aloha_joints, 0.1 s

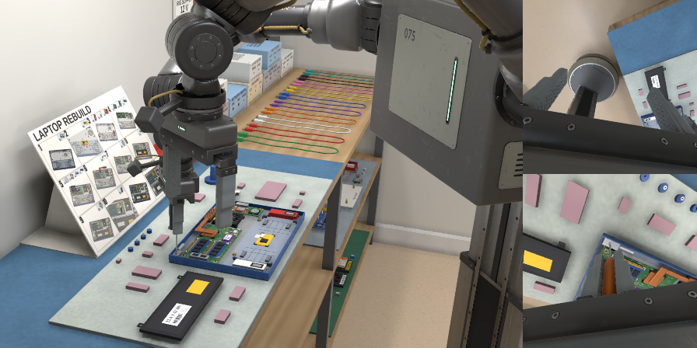R joints 84 51 -114 104 -62 -11 -43, 453 -377 89, 0 0 -100, 6 -100 0, 14. L joints 132 6 -138 100 -42 35 -159, 531 123 371, 0 0 -100, 34 -94 0, 110. Torso joints 843. Base. Camera 742 981 766, -31 -88 -37, -95 31 4
[2.310, 0.109, -2.404, 1.748, -0.741, 0.610, -2.782, 1.00, 1.459, 0.896, -1.998, 1.816, -1.083, -0.193, -0.743, 0.12, 0.843, 0.000, 0.000, 0.000]

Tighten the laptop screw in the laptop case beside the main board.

[2.310, 0.108, -2.404, 1.748, -0.741, 0.610, -2.781, 1.00, 1.483, 0.892, -2.039, 1.818, -1.056, -0.183, -1.290, 0.00, 0.843, 0.000, 0.000, 0.000]
